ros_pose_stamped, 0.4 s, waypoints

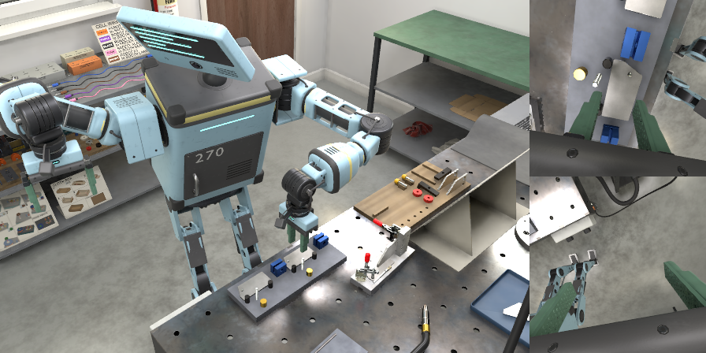R 337 -482 425, 0 0 -100, 0 -100 0, 110. L 421 71 95, 1 0 -100, -98 -19 -1, 40. Base. Camera 1329 -505 1125, -71 37 -59, 48 88 -2
right_pose: {position: {x: 0.3367, y: -0.4817, z: 0.4253}, orientation: {x: -1.000, y: 0.000, z: 0.000, w: 0.001}}
right_gripper: {position: 0.1100}
left_pose: {position: {x: 0.4212, y: 0.0708, z: 0.0946}, orientation: {x: -0.772, y: 0.635, z: -0.005, w: 0.001}}
left_gripper: {position: 0.0398}
base: {forward: 0.0000, left: 0.0000, turn_left: 0.000}

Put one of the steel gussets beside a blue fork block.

right_pose: {position: {x: 0.3366, y: -0.4817, z: 0.4255}, orientation: {x: -1.000, y: 0.000, z: 0.000, w: 0.001}}
left_pose: {position: {x: 0.4121, y: 0.1707, z: 0.1113}, orientation: {x: -0.772, y: 0.636, z: -0.002, w: -0.001}}
left_gripper: {position: 0.0161}
base: {forward: 0.0000, left: -0.0001, turn_left: 0.000}
